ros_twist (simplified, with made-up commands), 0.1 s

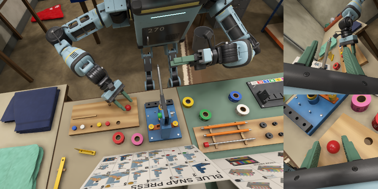R 496 -269 68, 46 54 -71, 77 -64 1, 47. L 462 -34 286, 0 -100 0, -58 0 -82, 56. Base. Camera 874 -173 734, -54 -2 -84, 11 99 -9

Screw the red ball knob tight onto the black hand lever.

right_twist: {linear: {x: 0.002, y: 0.001, z: -0.046}, angular: {x: 0.00, y: 0.00, z: 0.00}}
right_gripper: {position: 0.047}
left_twist: {linear: {x: 0.000, y: 0.000, z: 0.000}, angular: {x: 0.00, y: 0.00, z: 0.00}}
left_gripper: {position: 0.056}
cmd_vel: {linear: {x: 0.000, y: 0.000}, angular: {z: 0.00}}
